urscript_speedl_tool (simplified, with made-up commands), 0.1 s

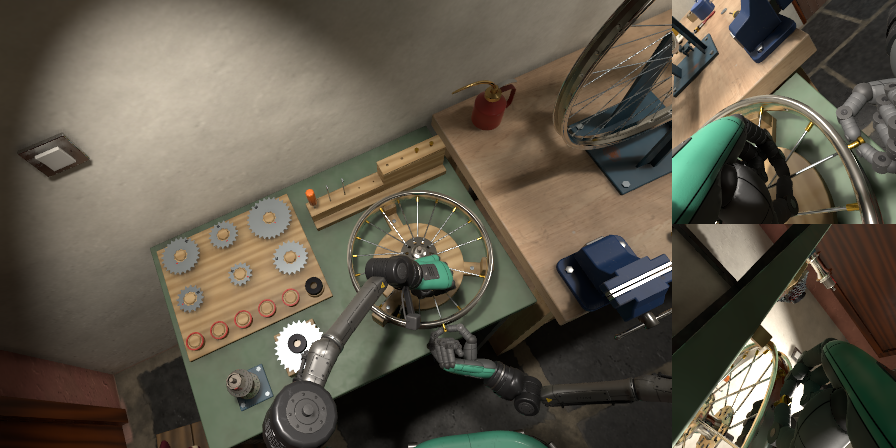R 107 1105 226, -34 -20 92, -94 2 -35, 0, tips 18 35 106, 19 55 107, 7 45 64, -10 42 58, -22 41 52. L 93 1100 296, -2 100 -3, -96 -3 -27, 0, tips 18 -39 106, 20 -52 108, 6 -44 64, -10 -42 58, -22 -41 52. Base. Camera 1181, -10 91 39, 99 11 0

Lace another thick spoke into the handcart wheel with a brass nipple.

right: speedl(in_tool([-0.005, 0.001, 0.017, 0.00, 0.00, 0.00]), a=5)
right: rq_move(254)
right: set_thumb([0.000, 0.000, 0.000])
right: set_index([0.000, 0.000, 0.000])
right: set_middle([0.000, 0.000, 0.000])
right: set_ring([0.000, 0.000, 0.000])
right: set_little([0.000, 0.000, 0.000])
left: speedl(in_tool([0.000, 0.000, 0.000, 0.00, 0.00, 0.00]), a=5)
left: rq_move(255)
left: set_thumb([0.000, 0.000, 0.000])
left: set_index([0.000, 0.000, 0.000])
left: set_middle([0.000, 0.000, 0.000])
left: set_ring([0.000, 0.000, 0.000])
left: set_little([0.000, 0.000, 0.000])
set_base([0.000, 0.000, 0.00])
